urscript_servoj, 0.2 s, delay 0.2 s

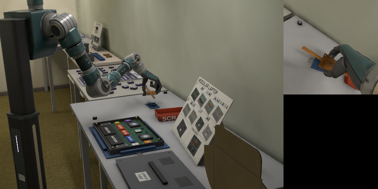R joints 17 14 -4 91 -11 -81 45, 577 -286 83, -1 1 -100, 74 -67 -1, 51, tips 15 8 124, 24 75 125, 6 75 125, -10 42 56, -22 41 52. Torso joints 812. Base. Camera -1215 -1532 704, 77 57 -28, 58 -81 -4
servoj([0.3036, 0.2411, -0.0725, 1.5893, -0.1894, -1.4221, 0.7828])
rq_move(119)
set_thumb([0.015, 0.008, 0.124])
set_index([0.024, 0.075, 0.125])
set_middle([0.006, 0.075, 0.125])
set_ring([-0.010, 0.042, 0.056])
set_little([-0.022, 0.041, 0.052])
set_torso([0.812])
set_base([0.000, 0.000, 0.0000])

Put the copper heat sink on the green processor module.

servoj([0.3004, 0.2420, -0.0713, 1.5972, -0.1877, -1.4260, 0.7815])
rq_move(159)
set_thumb([0.016, 0.032, 0.122])
set_index([0.022, 0.063, 0.123])
set_middle([0.006, 0.063, 0.122])
set_little([-0.021, 0.041, 0.052])
set_base([-0.005, -0.001, 0.0035])
